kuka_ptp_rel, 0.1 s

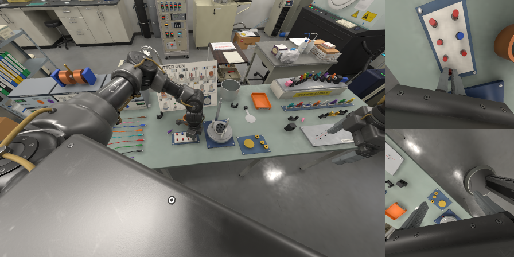R joints 129 39 -128 115 -68 22 -110, 480 -310 1181, 0 0 -100, -100 0 0, 110. L joints 82 22 -119 96 -59 -10 73, 479 187 879, 0 0 -100, 100 1 0, 9. Torso joints 868. Base. Camera 115 29 1552, 51 23 -82, 41 -91 0

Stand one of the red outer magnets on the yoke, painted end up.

L: PTP_REL {A1 1.24, A2 0.29, A3 0.64, A4 1.28, A5 -1.14, A6 0.64, A7 0.93}
L: GRIP(6.4)
